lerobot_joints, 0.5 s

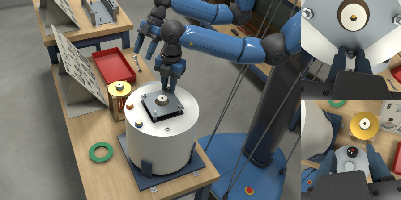R joints 27 -7 116 22 -85 -41, 464 -322 1013, 51 15 -85, 28 -96 0, 56. L joints -38 27 77 0 -103 67, 485 -102 1007, 0 0 -100, 48 -88 0, 21. Torso joints 836. Base. Camera 955 526 1691, -38 -61 -69, -85 52 1
{"right_j1.pos": 27.4, "right_j2.pos": -7.2, "right_j3.pos": 115.8, "right_j4.pos": 21.7, "right_j5.pos": -84.7, "right_j6.pos": -41.1, "right_grip.pos": 59, "left_j1.pos": -38.0, "left_j2.pos": 26.8, "left_j3.pos": 76.5, "left_j4.pos": 0.2, "left_j5.pos": -103.4, "left_j6.pos": 67.0, "left_grip.pos": 22, "t1.pos": 836.4, "forward.pos": 0.0, "left.pos": 0.0, "turn_left.pos": 0.0}

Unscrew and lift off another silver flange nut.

{"right_j1.pos": 27.4, "right_j2.pos": -7.2, "right_j3.pos": 115.8, "right_j4.pos": 21.7, "right_j5.pos": -84.7, "right_j6.pos": -41.1, "right_grip.pos": 59, "left_j1.pos": -38.0, "left_j2.pos": 26.8, "left_j3.pos": 76.6, "left_j4.pos": 0.1, "left_j5.pos": -103.5, "left_j6.pos": 1.4, "left_grip.pos": 22, "t1.pos": 836.4, "forward.pos": 0.0, "left.pos": 0.0, "turn_left.pos": 0.0}
